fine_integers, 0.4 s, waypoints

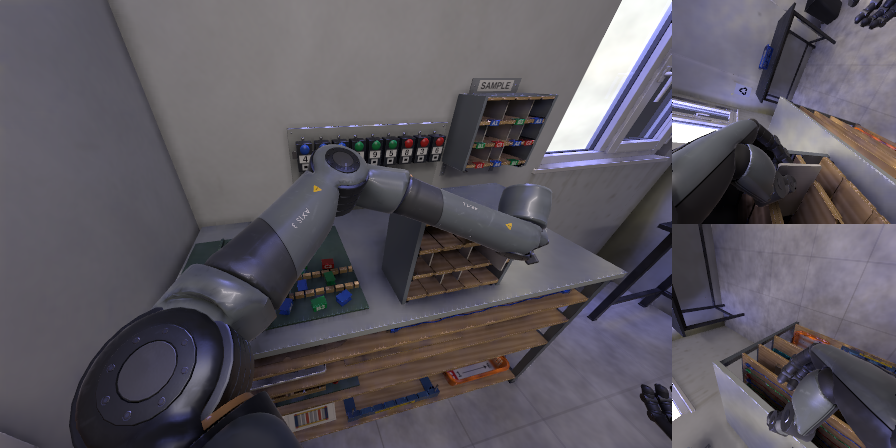R 676 -268 76, 86 49 11, 24 -20 -95, 40, tips 17 19 123, 26 75 125, 6 75 125, -15 75 121. L 749 55 176, 33 37 -87, -75 66 -1, 9, tips 17 -33 123, 25 -60 125, 6 -58 124, -14 -42 57. Base. Head 44 33. Camera 115 62 549, 61 58 -54, 69 -72 0
67612,-26834,7589,-14403,5796,-10866,3953,1693,1883,12328,2605,7463,12499,560,7508,12460,-1511,7521,12099,74884,5472,17628,-11020,24161,2797,903,1697,-3322,12329,2463,-5956,12455,560,-5793,12422,-1351,-4237,5659,0,0,0,7633,5749

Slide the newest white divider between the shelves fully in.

67595,-26857,7607,-14403,5796,-10866,3905,1729,1947,12393,2594,7453,12517,560,7469,12459,-1481,7490,12110,74532,4959,17613,-11083,24285,2735,1106,1706,-3211,12329,2435,-6059,12460,560,-6020,12424,-1335,-4044,6536,-21,0,-4,7626,5749
